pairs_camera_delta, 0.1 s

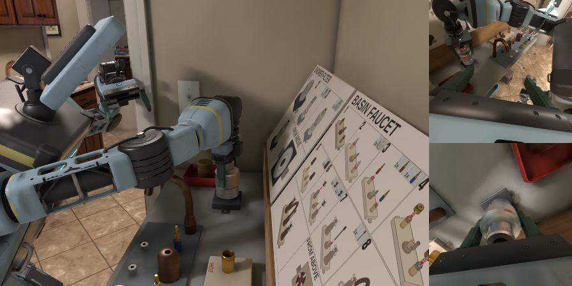R 37 101 945, 3 94 34, 41 -32 85, 71. L -262 -96 993, 44 72 -54, -90 29 -34, 110. Camera 503, -2 -94 -34

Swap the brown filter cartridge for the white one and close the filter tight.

R: rotation rx=+0.0 ry=+1.9 rz=+0.7 grip=-17 | L: position x=+0 y=+0 z=+0
